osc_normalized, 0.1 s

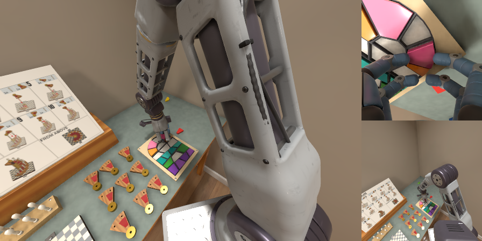R 718 168 818, -2 -16 -99, 100 -7 -1, 33, tips 18 -25 133, 18 24 131, -18 13 128, -18 -13 128. Base. Head -12 44. Camera 313 173 1322, 70 -15 -70, -21 -98 0

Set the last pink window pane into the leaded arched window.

[0.000, 0.000, -0.010, 0.000, 0.000, 0.000, 0.70, 0.000, 0.000, 0.000, 0.000, 0.000, 0.000, 0.000, 0.000, 0.000, 0.000, 0.000, 0.000, 0.000, 0.000, 0.000, 0.000, 0.000]
